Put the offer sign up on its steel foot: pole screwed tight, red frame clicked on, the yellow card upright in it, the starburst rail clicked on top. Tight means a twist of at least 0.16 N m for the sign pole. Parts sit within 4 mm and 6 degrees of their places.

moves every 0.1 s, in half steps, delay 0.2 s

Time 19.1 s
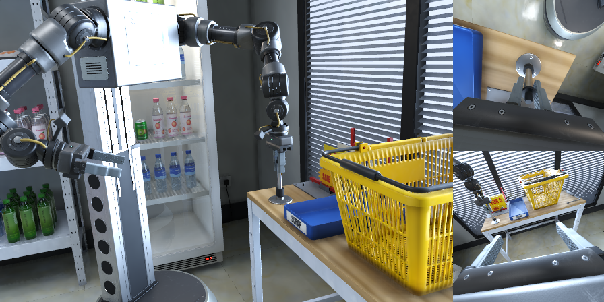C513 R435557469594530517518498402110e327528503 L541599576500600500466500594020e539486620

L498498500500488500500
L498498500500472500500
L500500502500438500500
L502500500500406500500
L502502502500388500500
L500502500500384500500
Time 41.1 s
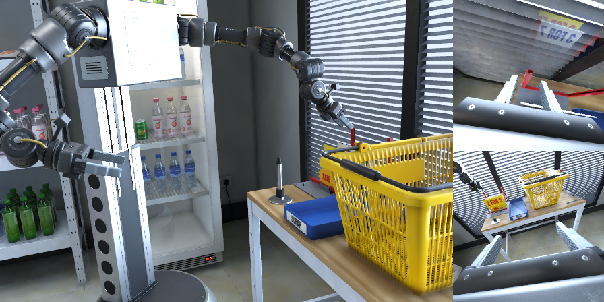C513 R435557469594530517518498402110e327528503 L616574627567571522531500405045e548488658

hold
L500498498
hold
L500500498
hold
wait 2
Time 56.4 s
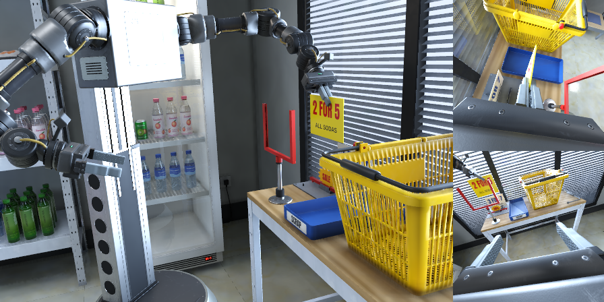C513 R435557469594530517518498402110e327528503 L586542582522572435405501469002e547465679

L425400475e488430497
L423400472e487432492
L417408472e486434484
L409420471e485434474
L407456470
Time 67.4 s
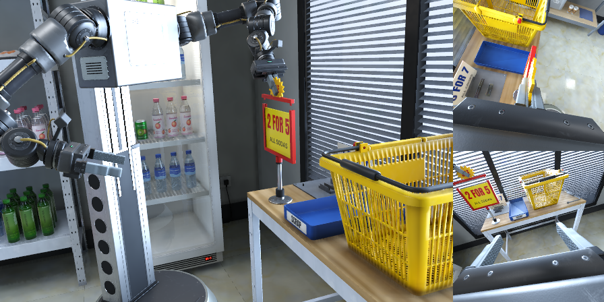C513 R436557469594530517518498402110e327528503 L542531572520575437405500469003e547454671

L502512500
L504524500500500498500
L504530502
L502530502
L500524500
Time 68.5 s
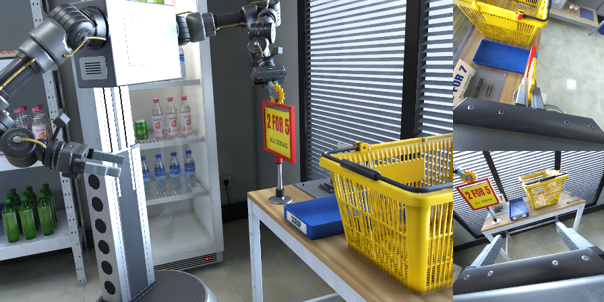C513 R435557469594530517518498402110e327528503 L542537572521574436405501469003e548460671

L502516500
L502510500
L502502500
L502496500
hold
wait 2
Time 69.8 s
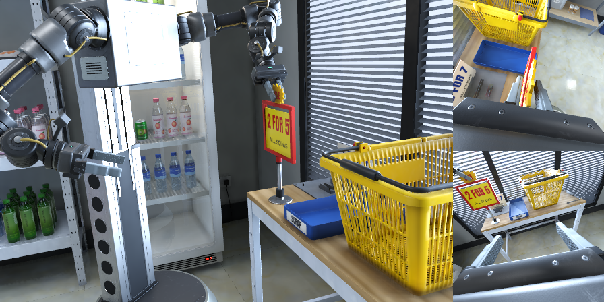C513 R435557469594530517518498402110e327528503 L542536572521574436405501469032e548459671

L497496506
L495486511e497482510
L491470525
L487452543
L481432560
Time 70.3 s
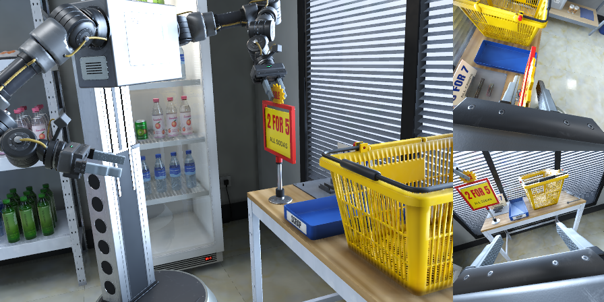C513 R435557469594530517518498402110e327528503 L542534574521574436405501469034e547458672

L477418570
L477418572
L478424566e459448574
L482440550
L488460533
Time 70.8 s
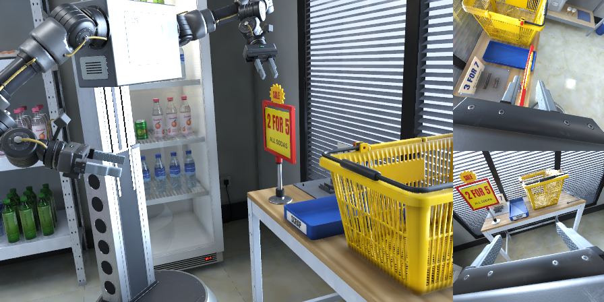C513 R435557469594530517518498402110e327528503 L536516590521574436405501469034e541446688

L496480518
L499492506
hold
L500500500
hold
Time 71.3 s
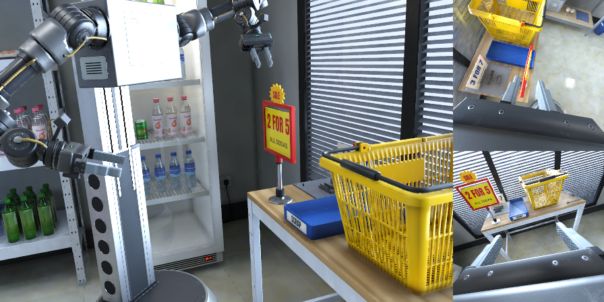C513 R435557469594530517518498402110e327528503 L534509596521574436405501470034e535441698

hold
hold
hold
hold
hold
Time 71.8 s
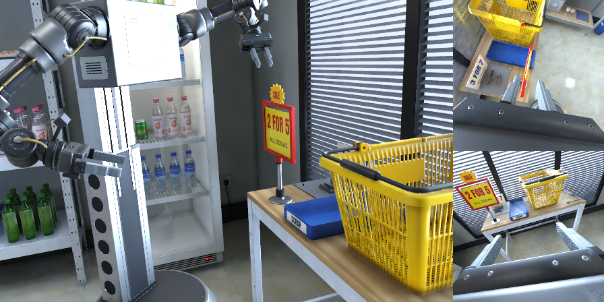C513 R435557469594530517518498402110e327528503 L534509596521574436405501470034e535441698

hold
hold
hold
hold
hold
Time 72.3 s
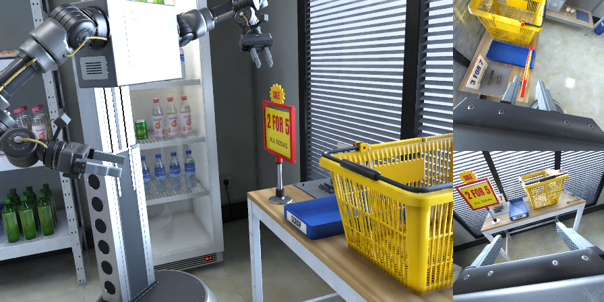C513 R435557469594530517518498402110e327528503 L534509596521574436405501470034e535441698

done
